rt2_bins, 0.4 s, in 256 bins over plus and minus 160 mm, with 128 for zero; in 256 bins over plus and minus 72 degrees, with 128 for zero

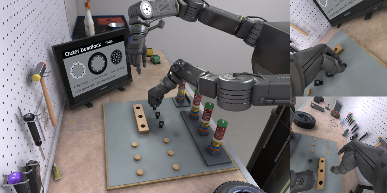R 595 -101 252, -16 9 -98, 49 87 0, 28, tips 13 11 104, 13 68 105, 5 36 62, -8 34 55, -18 33 50. L 524 -150 40, 2 0 -100, -100 -1 -2, 8, tips 13 -23 105, 13 -52 106, 5 -36 62, -9 -33 56, -18 -33 50. Base. Camera 717 581 601, -16 -81 -57, -98 18 3

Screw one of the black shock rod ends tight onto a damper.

0 128 128 128 128 128 128 165 128 128 128 128 128 128 128 128 128 128 128 128 128 128 128 128 128 137 128 128 128 255 128 122 126 129 134 126 128 128 124 128 128 126 129 128 126 128 128 128
